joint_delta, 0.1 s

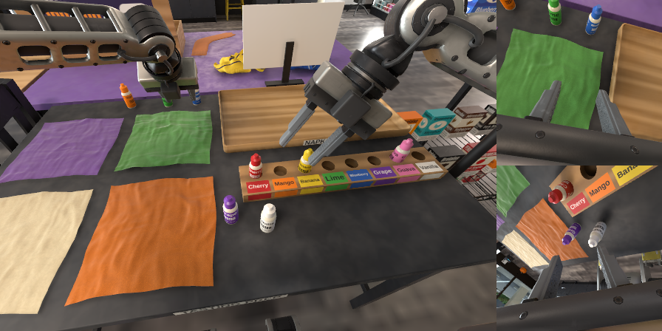R joints 72 59 -59 120 -71 82 -98, 363 -134 184, -5 53 -84, -38 -79 -48, 50. L joints 103 21 -109 79 -107 61 -113, 626 91 147, 57 1 -82, 0 -100 -1, 51. Torso joints 357. Base. Head -8 48. Camera 118 -11 429, 66 -9 -74, -14 -99 0

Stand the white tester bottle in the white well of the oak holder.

R576439417510488507512500 L498500499501498498502500 T502 B500500500 E499499
